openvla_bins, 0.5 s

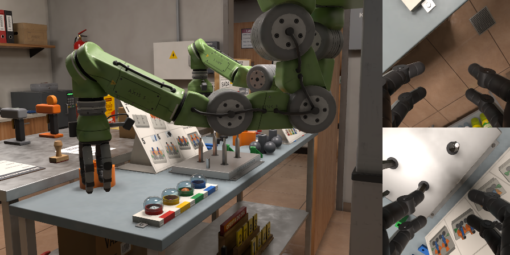R 35 -39 1545, 1 99 15, -98 4 -20, 53, tips 19 -34 147, 18 35 147, -18 35 147, -18 -35 147. L -208 118 873, 2 99 16, 37 14 -92, 53, tips 18 34 147, 18 -34 146, -18 -34 147, -18 34 146. Base. Camera 1241, -2 -99 -15

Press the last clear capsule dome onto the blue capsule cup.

128 128 128 128 128 128 107 128 128 128 128 128 128 128 128 128 128 128 128 129 129 120 128 128 128 107 128 128 128 128 128 128 128 128 128 128 128 128 128 128 128
